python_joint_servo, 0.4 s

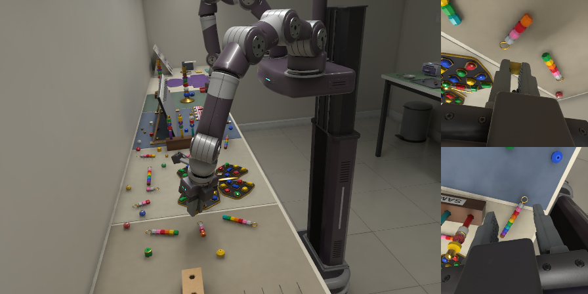R joints 20 34 31 120 1 -5 43, 303 -275 150, -1 0 -100, -90 -43 1, 50. L joints 40 73 14 63 33 37 53, 465 434 70, 18 -28 -94, 85 52 1, 15. Torso joints 861. Base. Camera 470 1239 599, -10 -91 -40, -99 14 -6
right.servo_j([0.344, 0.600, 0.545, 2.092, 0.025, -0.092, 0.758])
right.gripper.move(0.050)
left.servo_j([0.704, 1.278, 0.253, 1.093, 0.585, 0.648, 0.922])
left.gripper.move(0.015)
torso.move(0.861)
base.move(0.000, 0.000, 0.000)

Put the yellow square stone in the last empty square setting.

right.servo_j([0.345, 0.599, 0.546, 2.092, 0.022, -0.092, 0.760])
left.servo_j([0.555, 1.186, 0.323, 1.193, 0.416, 0.709, 0.526])
left.gripper.move(0.000)
